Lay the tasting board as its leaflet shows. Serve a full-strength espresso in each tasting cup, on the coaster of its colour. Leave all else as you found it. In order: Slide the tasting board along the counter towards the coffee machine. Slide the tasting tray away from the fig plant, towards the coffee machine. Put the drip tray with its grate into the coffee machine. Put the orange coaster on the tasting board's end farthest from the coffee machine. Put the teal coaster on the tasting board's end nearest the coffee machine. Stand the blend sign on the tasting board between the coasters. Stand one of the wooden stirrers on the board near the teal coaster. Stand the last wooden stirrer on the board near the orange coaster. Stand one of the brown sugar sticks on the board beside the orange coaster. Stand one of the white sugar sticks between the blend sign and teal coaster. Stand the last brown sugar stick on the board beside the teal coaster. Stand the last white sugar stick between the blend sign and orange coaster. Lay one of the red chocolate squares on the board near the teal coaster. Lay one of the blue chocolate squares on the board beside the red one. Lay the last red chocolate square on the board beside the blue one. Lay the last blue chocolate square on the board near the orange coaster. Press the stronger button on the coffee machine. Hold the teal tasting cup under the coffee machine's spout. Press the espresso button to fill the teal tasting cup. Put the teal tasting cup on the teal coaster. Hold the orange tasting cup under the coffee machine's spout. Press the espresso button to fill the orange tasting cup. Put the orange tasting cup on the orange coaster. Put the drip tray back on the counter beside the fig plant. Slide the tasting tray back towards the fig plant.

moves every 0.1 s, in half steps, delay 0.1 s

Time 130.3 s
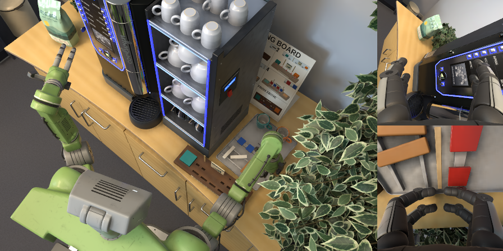C563 R586869377518597484569499573012t518486630i518514631m482514630r482486630e530828328 L379762448492544589546422543126t518574647i518426647m482426647r482574647e390810377

R499508498
R499508498
hold
hold
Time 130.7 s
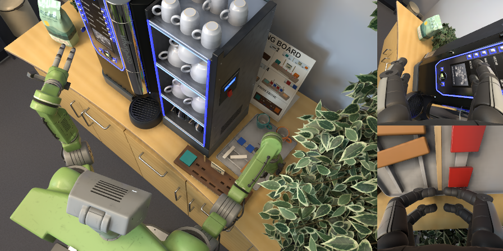C563 R586870378518597484569499573011t518487630i518513630m482514630r482486630e530828328 L379762448492544589546422543126t518574647i518426647m482426647r482574647e390810377

Rt500504501i500496500m500495500r500505500
Ri500496501
Rt500504501i500496501m500495500r500505500
Rt500503501i500496501m500495500r500505500
Rt500503501i500496501m500495500r500505500
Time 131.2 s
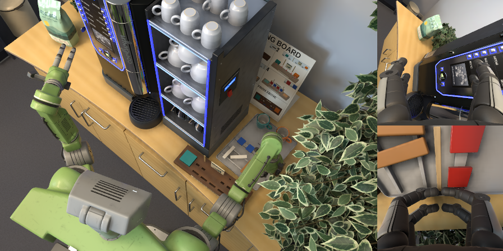C563 R586870378518597484569499573001t518492630i518509630m482509631r482491631e530828328 L379762448492544589546422543126t518574647i518426647m482426647r482574647e390810377

Rt500503501i500496501
Rt500501499i500497499m500497498r500503498
Rt500505497i500491495m500490494r500510494
Rt500509494i500486491m500485490r500515490
Rt500509494i500485491m500484490r500516490
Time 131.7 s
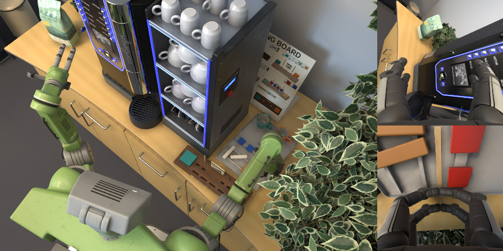C563 R586870378518597484569499573000t518494630i518505630m482506630r482494630e530828328 L379762448492544589546422543126t518574647i518426647m482426647r482574647e390810377

Ri500486491
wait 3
R500500496t500508495i500488492m500486490r500514490
R500496496t500503498i500494497m500493495r500507495
R501494497t500497500i500503500m500502499r500498499
Rt500494501i500506501m500505500r500495500
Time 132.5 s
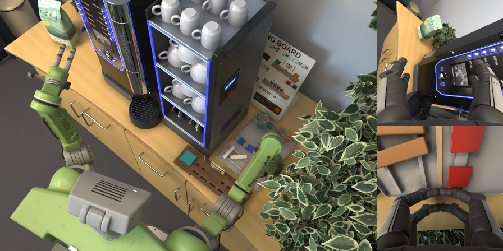C563 R586870377518597484569499573000t518494630i518505630m482506630r482494630e530828328 L379762448492544589546422543126t518574647i518426647m482426647r482574647e390810377

hold
hold
R499502498
R499504498
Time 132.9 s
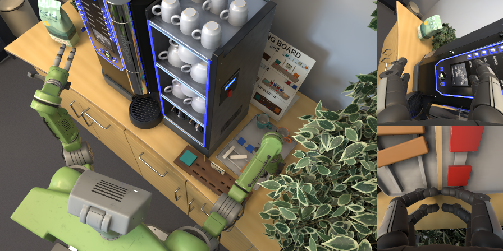C563 R586870378518597484569499573006t518489631i518511630m482510631r482490631e530828328 L379762448492544589546422543126t518574647i518426647m482426647r482574647e390809377

R499506498t500501500i500499500
R499508498
R499510496t501501500i500500501
R499512496
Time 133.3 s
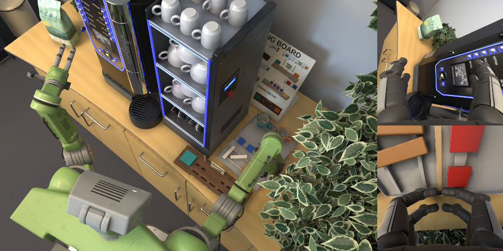C563 R587870378518597484569499573004t518490630i518510630m482511631r482490631e530828328 L379762448492544589546422543126t518574647i518426647m482426647r482574647e390810377

hold
Rt500499501
hold
Rt500499502i500502502
R499508496t500496502i500505503m500503500r500497500
R499494496t500489502i500512503m500508500r500492500
R499478496t500480503i500521502m500513500r500487500
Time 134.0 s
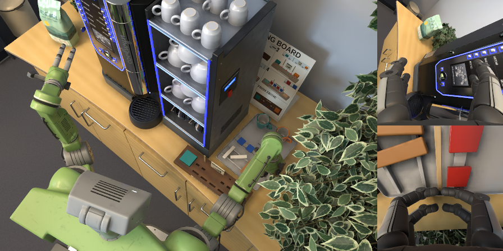C563 R586869378518597484569499573017t519483631i518516632m482515631r482485631e530828328 L379762448492544589546422543126t518574647i518426647m482426647r482574647e390810377

R497466499498496501500t500475500i500526500m500516500r500483500
R496464500499490498500t500488499i500513499
R494476502499484496500t500498499i500503499m500507500r500493500
R493490505499478496500t500504500i500497499
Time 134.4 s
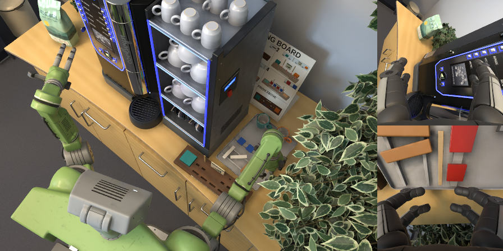C563 R586863379521597485562499579049t519468631i518532631m482529631r482471631e529825329 L379762448491544589546422543126t518574647i518426647m482426647r482574647e390809377

R491498510499472496500
R490498512498468494500t500501499
R489498511497466493500
R489498511497464493500
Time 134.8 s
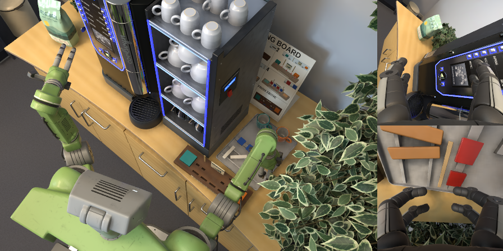C563 R584863381527596489544498590045t519470631i518531630m482530631r482470631e526828328 L379762448491544589546422543126t518574647i518426647m482426647r482574647e390810377

R489496511498464494500
R487496511498464494500
R487498511498464494500
R490498512497464493500
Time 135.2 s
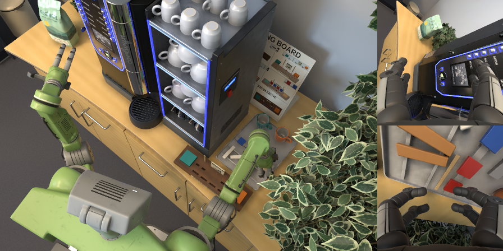C563 R582862384534594495518499598045t519470630i518531630m482530631r482470631e522830326 L379762448491544589546422543126t518574647i518426647m482426647r482574647e390810377

R490498512497464493500
R490496512498466494500
R489496511498466494500
R491496510498464494500
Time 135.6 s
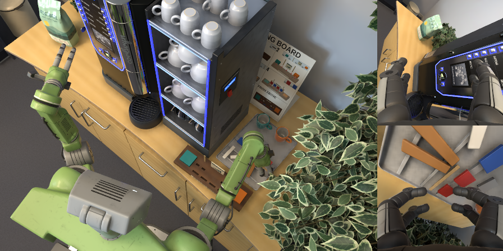C563 R579862388539592503492501600045t519470630i518530630m482530631r482470631e519833324 L379762448491544589546422543126t518574647i518426647m482426647r482574647e390810377

R489498511498464494500
R490498512498464494500
R489498511498464494500
R491496510498464494500
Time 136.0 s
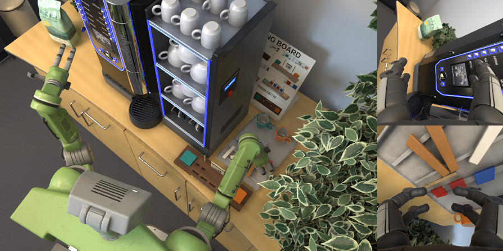C563 R577861391540591513462504592045t519470630i518530630m482530631r482470631e517835322 L379762448491544589546422543126t518574647i518426647m482426647r482574647e390810377

R491498510498466494500
R491498510498468494500
R492498507500472494500
R494498507500478496500
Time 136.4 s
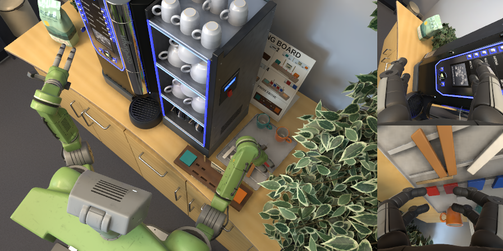C563 R575861394541589520444507582045t519470630i518530630m482530631r482470631e515837320 L379762448492544589546422543126t518574647i518426647m482426647r482574647e390810377

R497506503499486498500
R498512501499492498500
R499510498500496500500
hold
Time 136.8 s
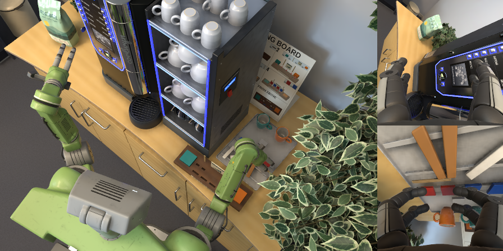C563 R575863394540589523438508578045t519470630i518530630m482530631r482470631e515838319 L379762448492544589546422543126t518574647i518426647m482426647r482574647e390810377

hold
R501510497
R501522497
R501524497
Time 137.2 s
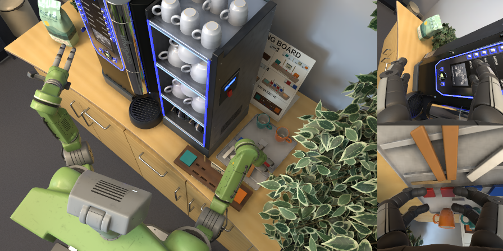C563 R575866394540589523438508578045t519470630i518530630m482530631r482470631e515839318 L379762448492544589546422543126t518574647i518426647m482426647r482574647e390810377

R502518499
R499514498
R499510498
hold
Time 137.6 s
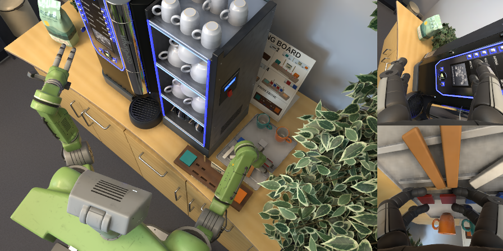C563 R575869395540589523438508578045t519470630i518530630m482530631r482470631e514840317 L379762448492544589546422543126t518574647i518426647m482426647r482574647e390810377

hold
R502498495
hold
R504498494
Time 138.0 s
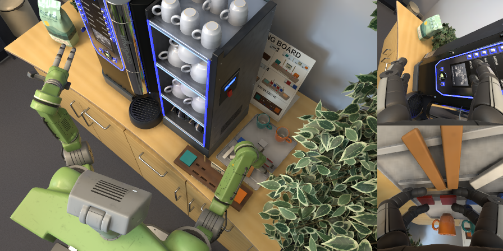C563 R575869394540589523438508578045t519470630i518530630m482530631r482470631e514840317 L379762448492544589546422543126t518574647i518426647m482426647r482574647e390810377

R505498492
R507498491
R508498493
R504498494
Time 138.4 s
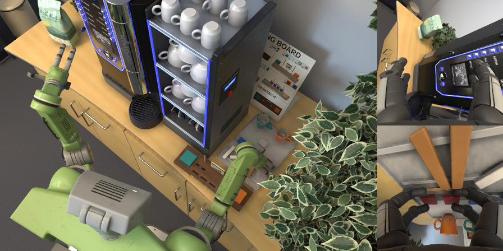C563 R576869393540589523438508578045t519470630i518530630m482530631r482470631e515840317 L379762448492544589546422543126t518574647i518426647m482426647r482574647e390810377

R502498495
hold
R501494497
R501490497
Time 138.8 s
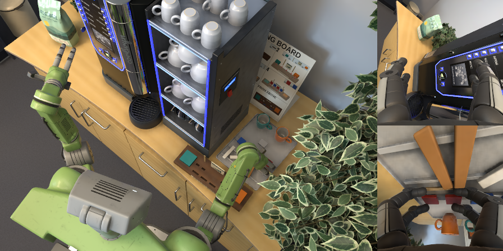C563 R577868393540589523438508578045t519470630i518530630m482530631r482470631e515840317 L379762448492544589546422543126t518574647i518426647m482426647r482574647e390810377

R501486497
R503484497499498498500e503490501
R503482497499496498500e502488499 Le503500501
R502482495500496500500
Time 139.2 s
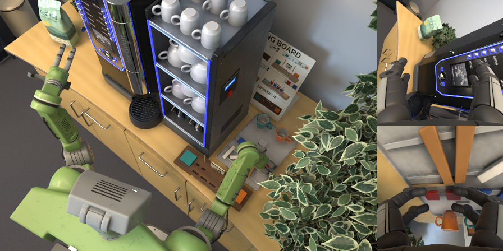C563 R577864392540589523436509577045t519470630i518530630m482530631r482470631e515838317 L379762448491544589546422543126t518574647i518426647m482426647r482574647e390809377

R500484494500494500500
R496488491500490500500
R491494488500484500500
R491496486500480500500
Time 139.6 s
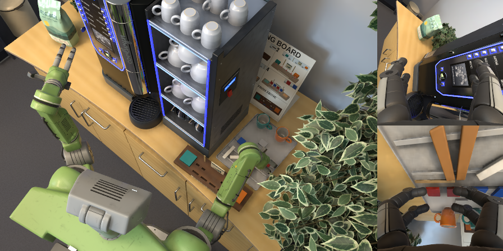C563 R576863391538589526431509572045t519470630i518530630m482530631r482470631e515838315 L379762448492544589546422543126t518574647i518426647m482426647r482574647e390810377

R488500485500478500500
R491500486500478500500
R493502486501478502500
R495502491501486502500
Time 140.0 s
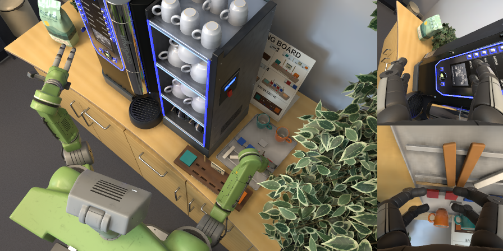C563 R574863389533589532420509560045t519470630i518530630m482530631r482470631e514840311 L379762448492544589546422543126t518574647i518426647m482426647r482574647e390810377

R496504495
R499504498
hold
hold
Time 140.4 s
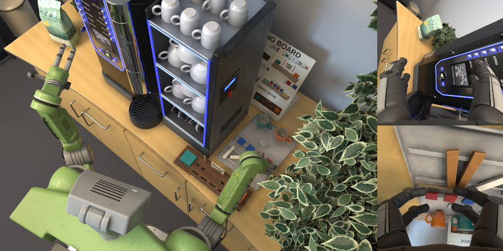C563 R574864389532589533419508558045t519470630i518530630m482530631r482470631e514840310 L379762448492544589546422543126t518574647i518426647m482426647r482574647e390810377

hold
R501498502500506500500
R500498506500514500500
R502498510500518500500
R500498513500520500500
